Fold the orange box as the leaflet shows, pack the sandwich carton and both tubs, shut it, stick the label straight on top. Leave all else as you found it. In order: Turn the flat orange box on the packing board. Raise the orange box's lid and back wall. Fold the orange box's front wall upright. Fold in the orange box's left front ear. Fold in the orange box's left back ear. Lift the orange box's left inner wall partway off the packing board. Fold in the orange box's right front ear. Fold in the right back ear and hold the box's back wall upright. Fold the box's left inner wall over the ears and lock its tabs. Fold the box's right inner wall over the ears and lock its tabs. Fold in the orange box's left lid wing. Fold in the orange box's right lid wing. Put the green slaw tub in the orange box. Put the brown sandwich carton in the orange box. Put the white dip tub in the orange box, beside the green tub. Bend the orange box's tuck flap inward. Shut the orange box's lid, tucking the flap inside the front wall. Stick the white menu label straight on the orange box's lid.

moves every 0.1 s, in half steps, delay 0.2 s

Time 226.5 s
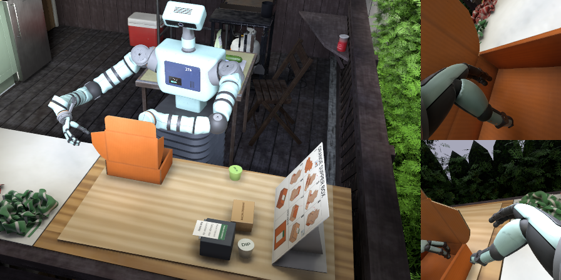C534 R375768654585547474471501404066t512500605i517579605m503579605e365766756 L425798650501600500579499561075t513504604i518417605m503417605e518754665

L503532497
L504516501
L504516499502500499500m501500501
Lt501500501
Lm501500502
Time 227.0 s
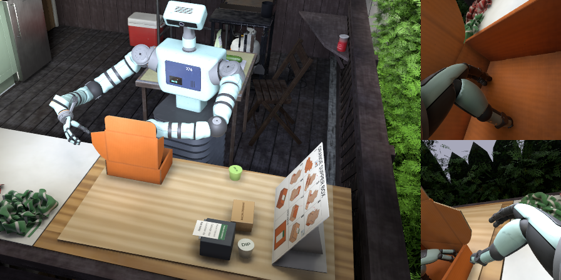C534 R375768654584547473470500405066t512500605i517579605m503579605e365767756 L425805649500600499579501561075t512505604i517417605m503417604e518757667

L506516500m501499502
hold
R501496497 Lt500499500m501498502
hold
Lm502498502
R501498497
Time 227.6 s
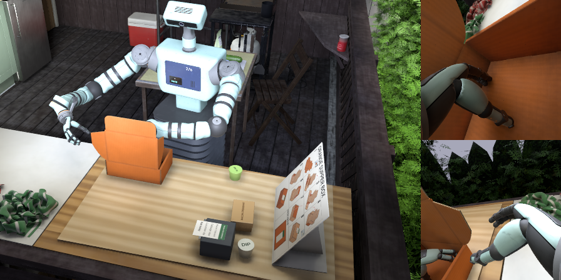C534 R375768654584547474470500405066t512500605i517579605m503579605e365767756 L425805649500600499579501561075t513505605i517417605m503418605e518757666

Lt500499500
hold
R499500485499502498500 Lm501498502
R497504461498506494500
R496506442497508492500
R494506439497508491500 Lm501497501
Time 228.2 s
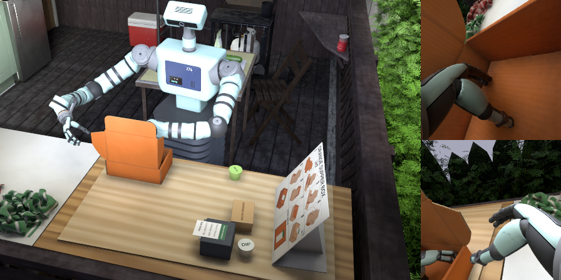C534 R375768651585546472469500405066t512500605i517579605m503579605e367766752 L425805649499600498579502561075t513504604i517417605m504417605e518757666

R499506439497508491500
R506506441497508492500
R523504454499508496500
R542502475 Lt499499500
R547500503500500500500
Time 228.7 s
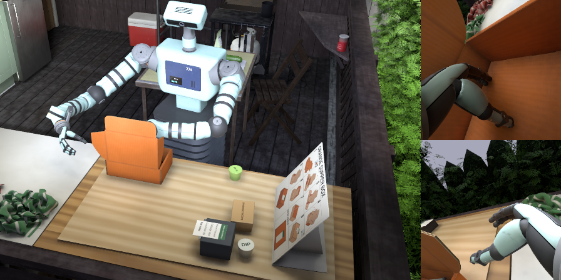C534 R376770635586538466463500407066t512500605i517579605m503579605e373765739 L425805649499600498579502561075t513505604i517417605m504418605e518757666

R539502534500496500500
R531506549500494500500
R532512551499492498500
R537512542499490498500 Lm501496501
R547512533500486500500t500496499
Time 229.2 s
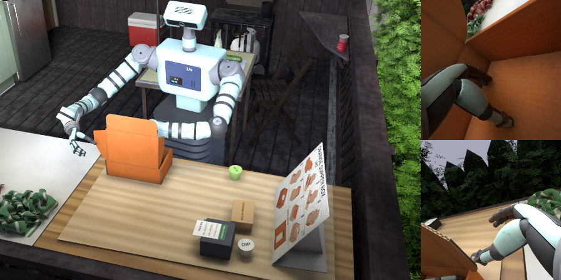C534 R386771641587538467465500406064t512502605i517579605m503579605e372772749 L425805649499600498579502561075t513505604i517417605m503417605e518757666

R554506518500486500500t500495499
R559494499500486500500t500494499
R554488491500488500500t500502500i500496500m500495500
R540486489t500504500
R530488488t500506500i500496500m500495500
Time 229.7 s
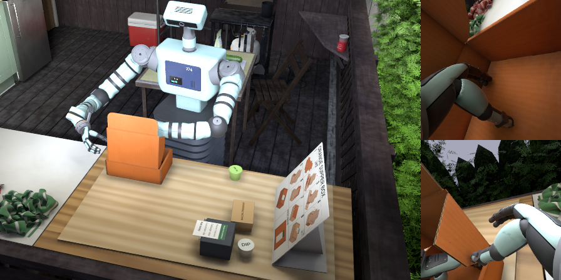C534 R399773647590538476475500403065t513501604i517579605m503579605e373774751 L425805649499600498579502561075t513505604i517417605m503417605e518757666

R525494487t501505500i500496500m500496500 Lm501496500
R521496487t501505500i500496500m500495500
R516498486t501505500i501496500m500495500
R513498487t501505500i501496500m500495500 Lt499498501
R513498489t501505500i500496500m500496500
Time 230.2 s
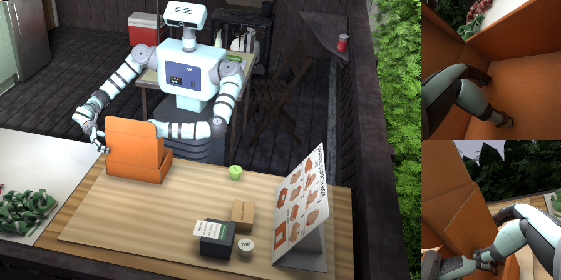C534 R407771644590538479477500403052t512507604i517572605m503570605e375774746 L425805649500600499579501561075t513505604i517417605m503417605e518757666

R511498490t501505500i500495500m500495500
R508498491t501500500i500495500m500496500 Lm501495501
R506498494t500499500i500495500m500495500 Lt499499500
R504498494i500495500m500496500
R504498494i500495500
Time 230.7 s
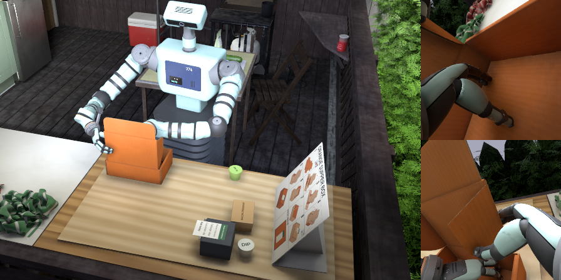C534 R410770642590538479477500403042t512510604i518566605m503564605e376774744 L425805649500600499579501561075t513504605i517417605m503417605e518757666

Ri500494500m500501500
R503498495i500494500m500501500 Lt499499499
R504498494t501509500i500496499m500497499
Rt502510500 Lm502495501
R503498497t502511499i500497499m500496499 Lm502495502
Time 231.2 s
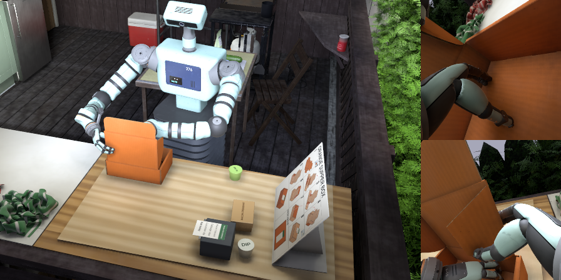C534 R410770641590538479477500403040t512508604i518559606m503562606e377773743 L425805649500600499579501561075t513504605i517417605m503417605e518757666

R501498496t501509499i500495499m500496500
Rt501509499i500493499m500496500 Lt499499501
R499500496t501509499i500492498m500496499 Lm501496501
R499500496t501510499i500492498m500495499
R497498499t500510498i499492498m500495499 Lt498499500
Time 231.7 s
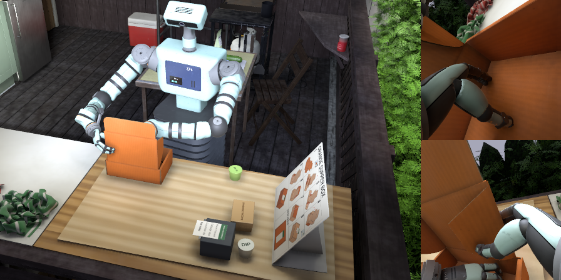C534 R411770640590538479477500403027t512516604i518556605m503556605e377773743 L425805649499600498579502561075t513504604i517417605m504417606e518757666

R497498503t500510498i499492498m500496499
R492500509t500511498i499491498m500495499
R485500513t501510498i500492498
R475500515t500504499i500497499m500498500
R467498515t500497500i500502500m500501500 Lt498500500
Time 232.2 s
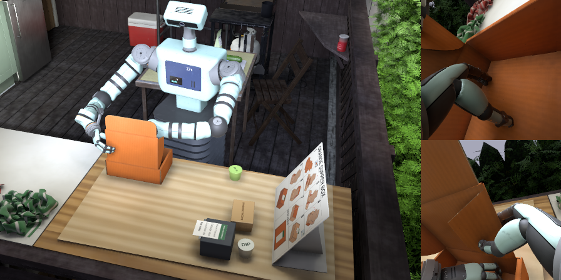C534 R410770641590538479477500403012t512525603i517549604m503551604e377773744 L425805649499600498579502561075t513504604i517417605m504417606e518757666

R454498515t500497501i500501500m500500499
R441500513t500498500m500500499
R430500511t500498500i500500499m500500499
R425498508t500496500i500505500m500505500 Lm500495500
R432492523t500493501i500510501m500509501 Lt498500500
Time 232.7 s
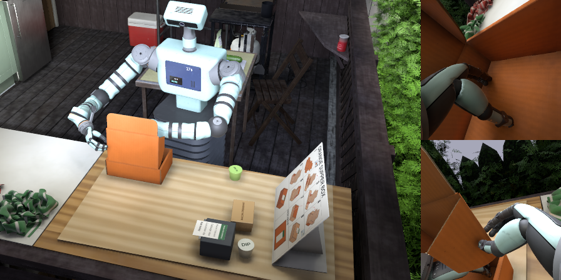C534 R400770644590538479477500403015t512523603i517551605m503552604e374772747 L425805649499600498579502561075t513504604i517417605m504417606e518757666

R447484551t500495501i500509501m500508501
R459478573i500506501
R463474580m500503500 Lm501495501
R474480561
R491490528i500501500m500501500
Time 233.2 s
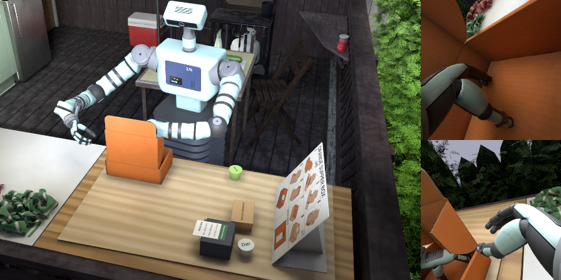C534 R383768655590538478477500403031t512517604i517561605m503561605e367770756 L425805649499600499579501561075t512505604i517417605m503417605e518757666

hold
Lt499500500
hold
hold
R500498500
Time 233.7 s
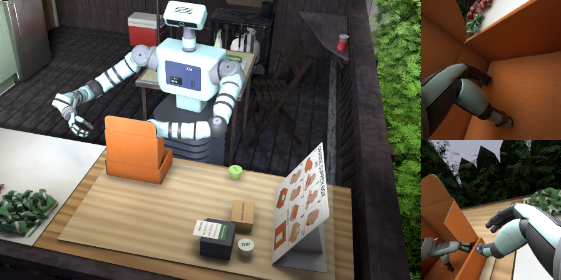C534 R380765663590538479477500403033t512517604i518562605m503562605e364769763 L425805649499600499579501561075t512504605i517417605m503417605e518757666

R500500500
R499500498 Lm502495501
hold
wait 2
R513506481t501494500i500506500m500505500 Lm501494501
R525512462t501488500i500511500m500511500
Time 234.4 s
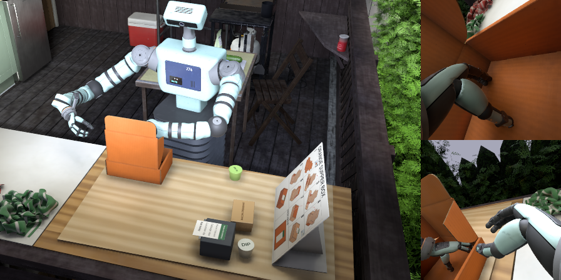C534 R380765663590538479477500403033t512517604i518562605m503562605e364769763 L425805649499600498579501561075t513504605i517417605m504417605e518757666

R531514454t500486500i500514500m500514500
R532514456 Lt499500500
R530514456
R533514460
R540510468
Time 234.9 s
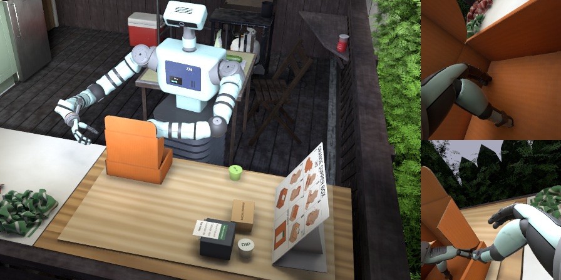C534 R387769653590537479477500403061t512503604i518577606m503577605e369771753 L425805649499600498579501561075t513504605i517417605m503417605e518757666

R547504476
R551500483
R551498487t500503500i500498500m500497500e516514491
R541498491t501505500m500498500
R532498494t501515500i500491500m500495500
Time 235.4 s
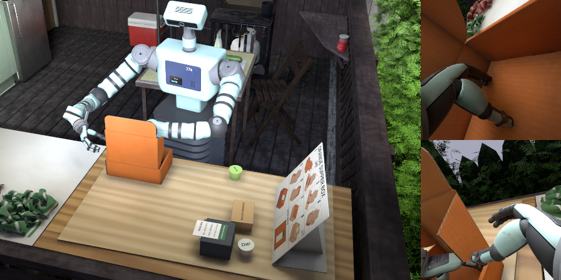C534 R397771646590538479477500403063t512502604i518577605m503577605e372772749 L425805649499600498579502561075t513504605i517417605m503417605e518757666

R527498493t502527497i500483499m500491499
R522500491t502530494i500480498m500488499
R517498488t502526492i500482496m500487498 Lt499501499
R517498488t500486502i500503500m500498501
R515498489t499477504i500508501
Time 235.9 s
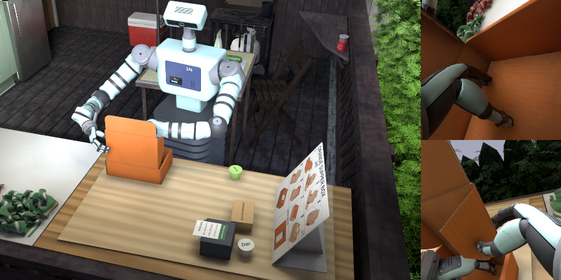C534 R406771644590538479477500403022t513529602i518561605m503565604e375774746 L425805649499600498579502561075t513504605i517417605m503417605e518757666

R514498491t499477504i500507502m500501502 Lt499500500
R510498492t500487501i500500501
R506500492t501498500m500498500
R504500492t501504500i500499500 Lm501494500
R504498494t501513499i500496499m500498499
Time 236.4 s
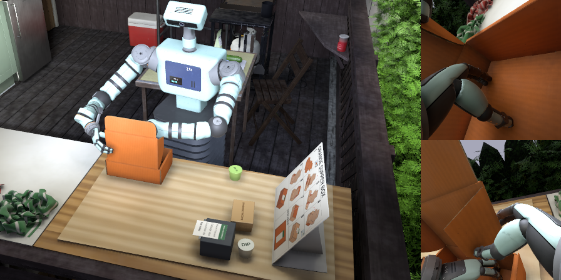C534 R410770642590538479477500403043t512509605i518565606m503563606e376774745 L425805649499600498579502561075t513504604i517417605m503417605e518757666

R503498495
R503498495
R503498495t500507499i500497500m500498500
Ri500496500m500497500
R501498496
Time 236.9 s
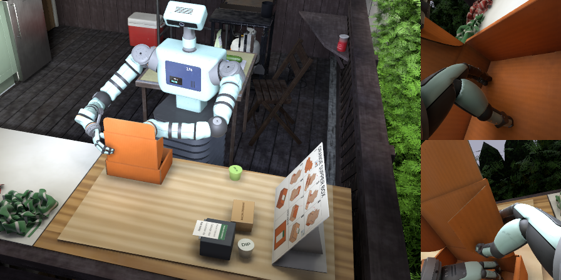C534 R410771640590538479477500403031t513517604i518561605m503561605e377774743 L425805649499600499579501561075t513504604i517417605m503417605e518757666

R501498496t501506499i500495499m500497500
R501498496t501507499i500495499m500497500
Rt501508499i500495499m500497500
R499498496t501509499i500494499m500497500
Rt501509498i500493499m500496499
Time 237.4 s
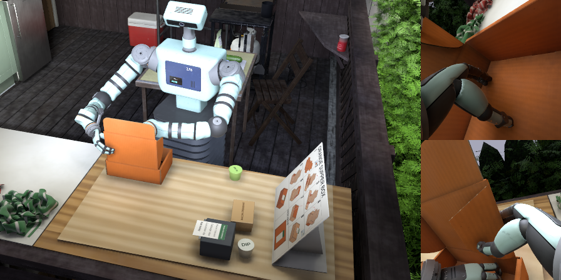C534 R411770640590538479477500403024t513521604i517557605m503558605e377773743 L425805649499600499579501561075t513504604i517417605m503417605e518757666

Rt500510498i500492498m500496499
Rt500510498i500492498m500495499
Rt500510497i500492498m500495499 Lm501495501
Rt501510497i500491498m501495499
Rt501510496i500491497m501495498
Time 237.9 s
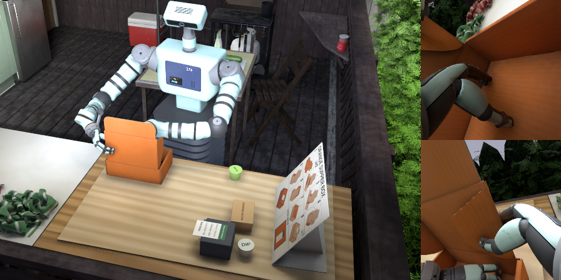C534 R411770639590538479477500403012t513528603i518552604m503553604e377773742 L425805649499600499579501561075t513504604i517417605m504417605e518757666

Rt501510497i499491497m500495499
Rt501510497i499491497m500495499
Rt501512496
Rt501514495i500489496m500494498
Rt501515494i500488495m500493497 Lt499499501
Rt502517494i499487495m500492497
Rt502518492i499487494
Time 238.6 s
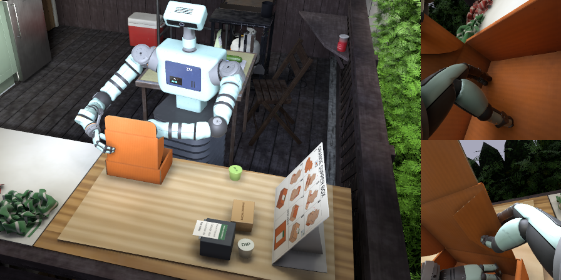C534 R410770639590538479477500403003t513532603i517548604m504549604e377773742 L425805649499600499579501561075t513504604i517417605m504417605e518757666

Rt502520492i499486494m501491497
Rt502521490i499485493m501491495
Lt498500500
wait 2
Lt499501499i500501500m500497501
Lt500495501i500506501m500502501
Lt500487502i500510502m500505501
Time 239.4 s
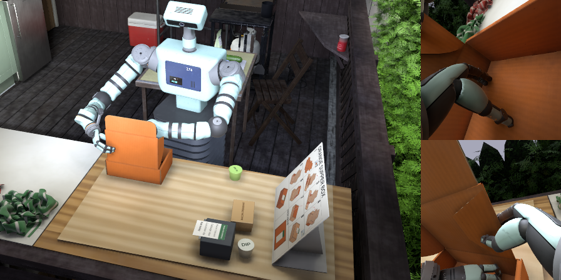C534 R410770639590538479477500403002t513533603i517547604m504548604e377773742 L425805649499600498579501561074t513504605i517417605m504417605e518757666

hold
Rt501511496i500492497m500495498 Lt500490502i500504501m500504501
R499500503t500501500i500499500m500499500 Lt500490501
R499500504t500499500i500501500m500501500 Lt500487501i500506500m500505500
R497500505t500499500i500501500m500502500 Lt500484501i500509500m500506500
R494500506t500501499i500499499m500499499 Li500508501
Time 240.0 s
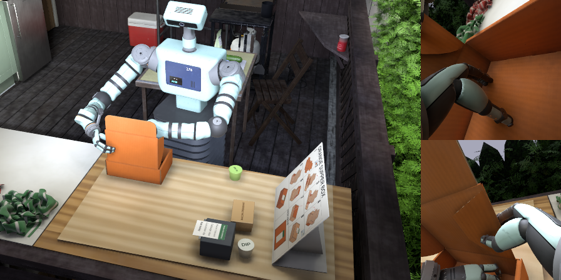C534 R410770640590538479477500403004t513531604i517548605m504549605e377773743 L425805649499600499579501561071t513503605i517421606m503417605e518757666

R489500510t500501499i500499499m500499499 Lt501488502i500505501m500504501
R479498513t500496499i500504499m500504499 Lt501492501i500503501m500501501
R469498515t500490500i500510500m500509499 Lt500495500i500501500
R456498515t500493500i500508500m500506499 Lt500497500i501500500m500500501
R443500513t500489500i500511500m500509499 Lt500498500i500499499m500499500
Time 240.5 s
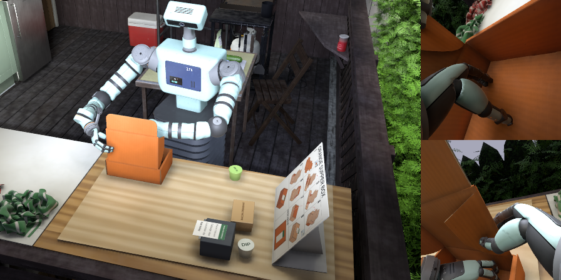C534 R407770642590538479477500403015t513526604i517553604m504554605e375773746 L425805649500600499579501561069t512502605i517421606m503419605e518757666

R432500510t500494501i500505501m500505501 Lt500499500i500498499
R427498508t500497501i500502501m500502501
R434492522 Lt501499500i501497500m500498501
R450482552 Lt501500500
R461478574
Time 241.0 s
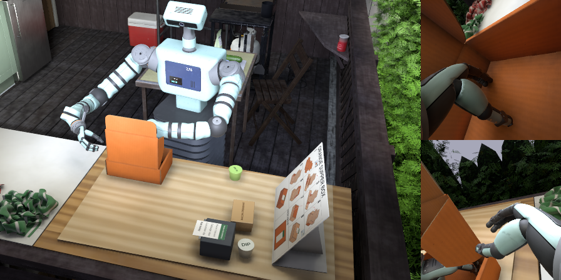C534 R390770646590537479477500403035t513516604i517563606m504563605e371770748 L425805649500600499579501561070t512503605i517421605m503420604e518757666

R463474580
R472480562
R491490528 Li500499500
Lt501500500
hold
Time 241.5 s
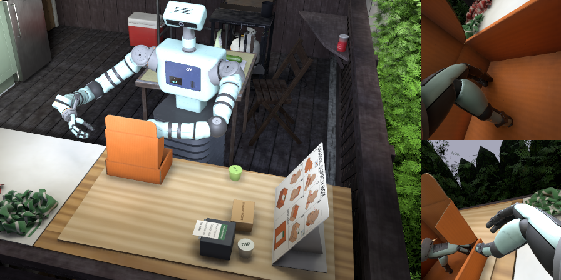C534 R380766663590538478476499403033t513516605i517563606m504562605e365770763 L425805649500600499579501561071t512503605i518419606m503420605e518757666

hold
R500498500
L507510502
L518474509
L532432519499500498500
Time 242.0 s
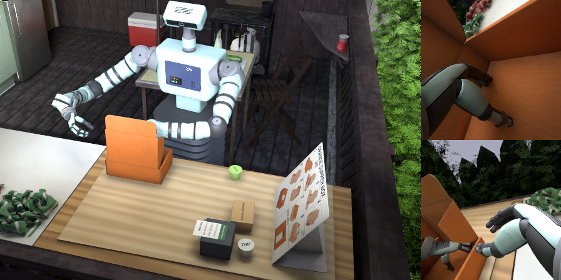C534 R380765663590538479477500403033t513516605i517563606m504562605e364769763 L425805649500600499579501561072t512503604i518418606m503420605e518757666

L546406531495500497500t500501500i500499500m500499500
R506496504500500500500 L562408540494498496500
L575420541496498493500t500501500
L585432535496500493500
L595446527496500493500
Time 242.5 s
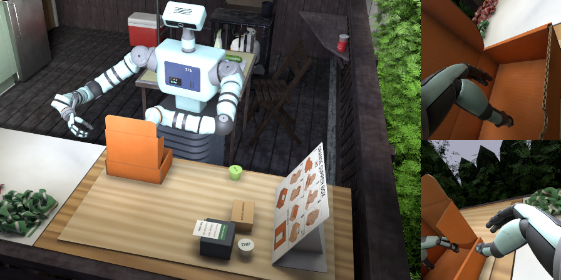C534 R379766663590537479477500403033t513516605i517563606m504562605e364769764 L434788655502600496579501561074t513504604i518417606m503417605e526750662

L604460520496498493500
L609470512496498493500
L614478502496498493500
L614486489496498493500
L611494480494500494500
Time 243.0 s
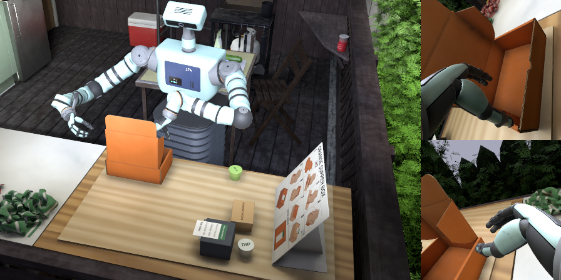C534 R380766663590537479477500403033t513516605i517563606m504562605e364769763 L462775661508599489579501561075t513504604i518417606m503417605e552738660

L611498473494500494500
L611500473495498491500
L609504474495498491500
L609508474494500494500
L608512477494500494500
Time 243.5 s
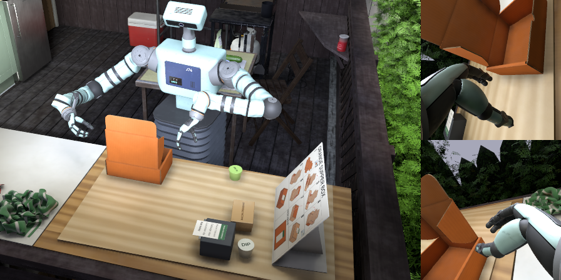C534 R380766663590537479477500403033t513516605i517563606m504562605e364769763 L489774655513598483579500562075t513504604i518417606m503417605e577732670

L608514477494498494500
L606516477494498494500
L606516477494500494500
L606516477494500494500
L599516480494500496500
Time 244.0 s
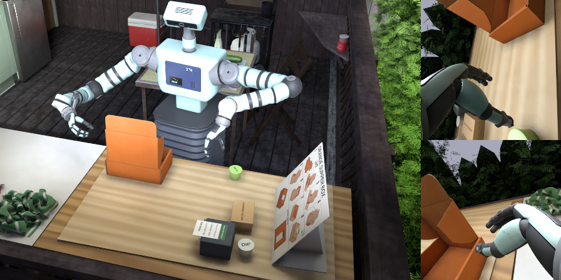C534 R380765663590537479477500403033t513516605i517563606m504562605e364769763 L522778647518596477578500562075t513504604i518417606m503417605e600711697

L559508489495498497500
L520500497
hold
hold
hold
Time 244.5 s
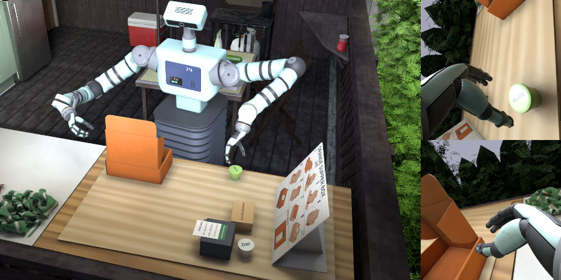C534 R380766663590538479477500403033t513516605i517563606m504562605e364769763 L539781643521594473578500562075t513504604i518417606m503417605e600702705

Lt500504499i500496498m500498499
Lt500512496i500487494m500491497
Lt500521490i500480489m500484493
Lt500522487i500480488m500478489
Lt498515489i500485490
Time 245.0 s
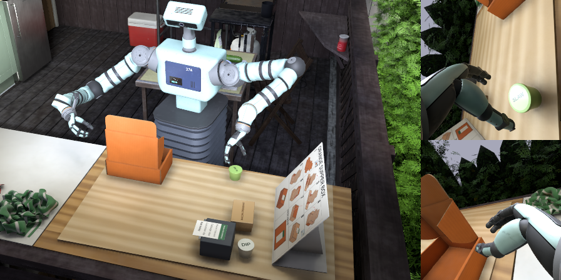C534 R380766663590538479477500403033t513516605i517563606m504562605e364769763 L539781643521594473578500563081t513512602i518409602m503411603e600702705

R501496502 Lt500507493i500492494m501488492
Lt501503496
Lt501501498
L501502502t500498502i500504503m500504503
L503530501t500492507i500509507m500510508
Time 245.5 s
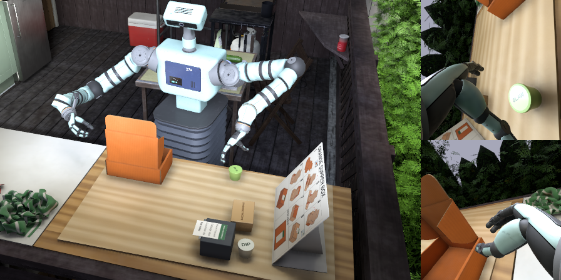C534 R380765663590538479477500403033t513516605i517563606m504562605e364769763 L539781643521594473578500563081t513531589i518390590m504390591e600702705

L507556502t500489509i500512509m500512509
L507564502t500490507i500512508m500512508
L504562501m500506503
L501548502t500496502i500505503m500505503
L499532504t500496502i500503502m500504502
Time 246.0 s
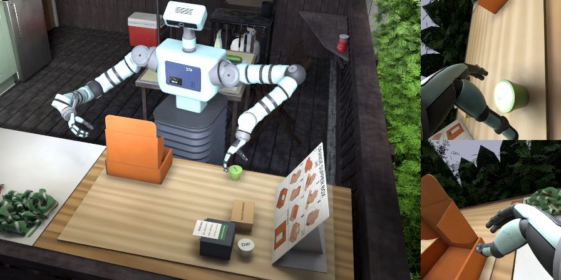C534 R380765663590538479477500403033t513516605i517563606m504562605e364769763 L540795643521594473578500563081t513519599i518405600m504404601e601712700

L499516504t500497502i499500500m499500500
Lt500500499i500505502m500503501
Lt500504498i500501501m500501501
Lt500497501i500503502m500504502
Li500504502m500504502
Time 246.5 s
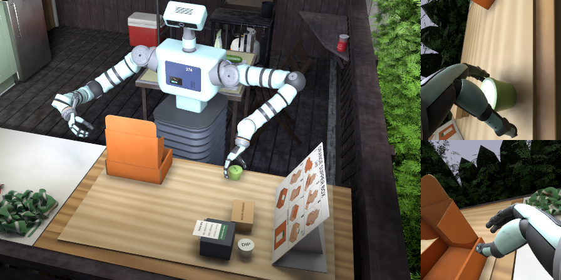C534 R380765663590538479477500403033t513516605i517563606m504562605e364769763 L540800643521594473578500563081t513517600i518409603m504407603e602716699

Lt500495503i500506502m500505501
Lt500496502i500505501m500504500
Lt500496502i500504501m500506500
Lt500495501i500506500m500506500
Lt500496501m500506500
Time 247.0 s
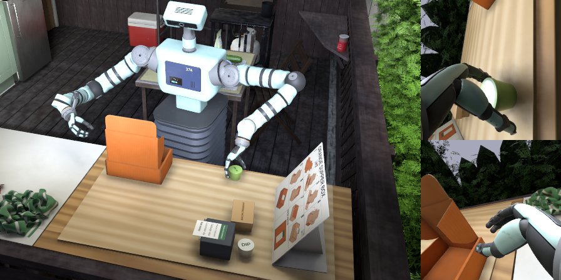C534 R380765663590538479477500403033t513516605i517563606m504562605e364769763 L540800643521594473578500563081t513511603i518415605m504413605e602716699

Li500504500m500506501
Lt500494501i500505500m500506501
Lt500493501i500505500m500505500
Lt500493501i500505500m500505500
Lt500495500i500505500m500505500
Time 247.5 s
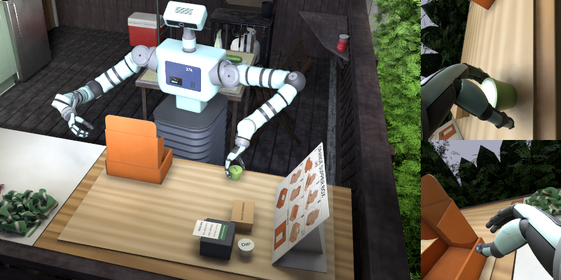C534 R380765663590538479477500403033t513516605i517563606m504562605e364769763 L540800643521594473578500563067t513503605i517424605m504424606e602716699

Lt500496500i500505500m500505500
Lt500497500i500505500m500505500
Lt500496500i500505500m500505500
Li500505500m500505500
Lt500499500i500502500m500505500
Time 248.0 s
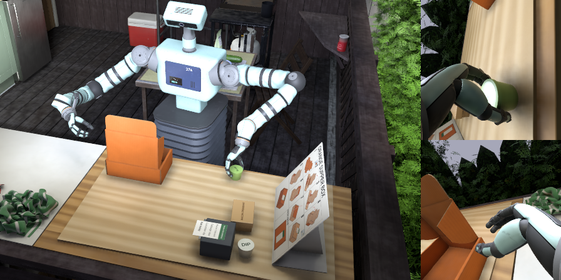C534 R380765663590538479477500403033t513516605i517563606m504562605e364769763 L540800643521594473578500563055t513497605i517430605m504430605e602716699

Lt500496500i500503500m500501500
Lt500489500i500506499m500502499
Lt500482500i500510499m500504499
hold
Lt501483499i500511499m500507499
hold
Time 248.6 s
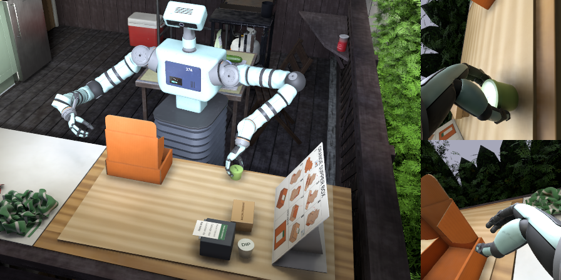C534 R380765663590538479477500403033t513516605i517563606m504562605e364769763 L540800643521594473578500563050t513495605i518432605m504432606e602716699

Li499512498
hold
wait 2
L501496504
hold
hold
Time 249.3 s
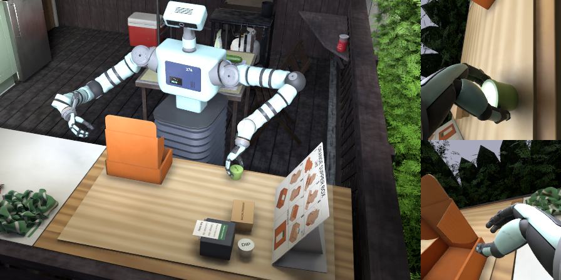C534 R380765663590538479477500403033t513516605i517563606m504562605e364769763 L540800643521594473578500563050t513495605i517433605m503433606e602716699

L501496502
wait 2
L501448504500512500500
L496404506500522500500
L469404515500528500500
L437422521500530500500
